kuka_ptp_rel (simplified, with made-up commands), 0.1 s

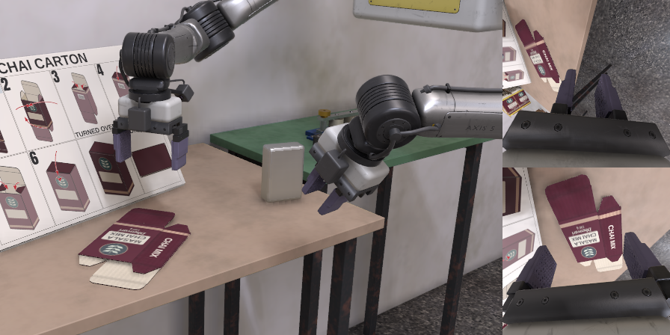R joints 56 18 -59 66 53 -93 11, 623 -141 933, -1 0 -100, -46 89 0, 94. L joints 45 39 -54 87 84 -72 33, 544 175 938, -1 -56 -83, 0 83 -56, 29. Torso joints 440. Base. Camera 1259 744 1277, -67 -67 -31, -72 70 4

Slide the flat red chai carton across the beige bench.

R: PTP_REL {A1 0.19, A2 -0.44, A3 -0.07, A4 -0.71, A5 -0.04, A6 0.22, A7 -0.59}
L: PTP_REL {A1 -0.39, A2 0.02, A3 0.25, A4 -0.18, A5 0.27, A6 0.75, A7 -0.77}
L: GRIP(24.3)
